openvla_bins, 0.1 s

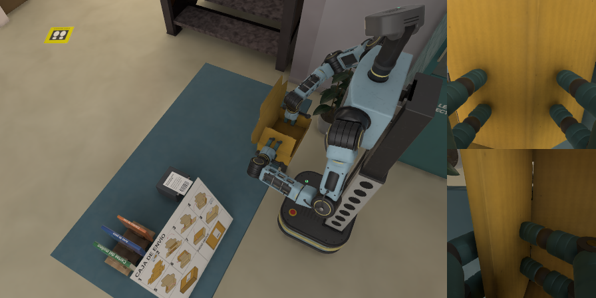R 359 -157 1636, 19 28 94, -47 87 -17, 3, tips 19 -14 128, 19 5 124, -19 5 124, -19 -14 128. L 238 -5 1475, 47 -37 80, -22 83 51, 60, tips 18 38 131, 19 -38 131, -19 -37 131, -19 36 131. Base. Camera 2121, -4 -54 -84

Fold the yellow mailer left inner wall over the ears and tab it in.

128 128 128 128 128 128 0 128 128 128 128 128 128 128 128 128 128 128 128 129 127 130 118 124 131 154 128 128 128 128 128 128 128 127 128 128 128 128 128 128 128
